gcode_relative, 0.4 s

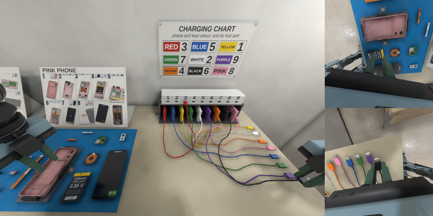R 348 -435 51, -1 -1 -100, -100 0 1, 16. L 363 320 127, 0 0 -100, 94 -34 0, 21. Base. Head 0 37. Camera 216 0 425, 80 0 -60, 0 -100 0

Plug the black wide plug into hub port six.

T1 G91 G1 X47.7 Y27.9 Z39.6 A0.0 B0.0 C16.2 S0.0
